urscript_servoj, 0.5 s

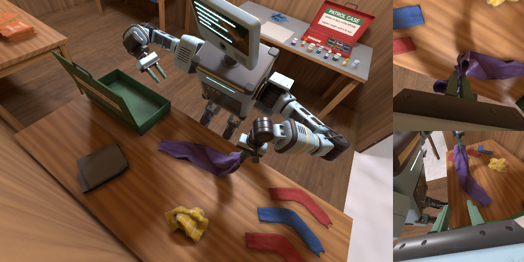R joints -37 85 85 130 146 -72 -53, 317 -264 309, 0 82 -57, 100 0 0, 40. L joints 130 65 -85 126 -75 99 74, 393 283 223, 0 -3 -100, 21 -98 3, 7. Torso joints 401. Base. Camera 884 268 941, -53 -26 -81, -57 81 11
servoj([-0.6477, 1.4820, 1.4897, 2.2692, 2.5395, -1.2630, -0.9255]) # right
rq_move(162) # right
servoj([2.2630, 1.1393, -1.4831, 2.1991, -1.3150, 1.7223, 1.2960]) # left
rq_move(239) # left
set_torso([0.401])
set_base([0.000, 0.000, 0.0000])

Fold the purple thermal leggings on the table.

servoj([-0.6462, 1.4825, 1.4914, 2.2694, 2.5399, -1.2636, -0.9241]) # right
servoj([2.1156, 1.3433, -1.5474, 2.2603, -1.4983, 1.6378, 1.1284]) # left
rq_move(240) # left
set_base([0.000, 0.000, 0.0001])
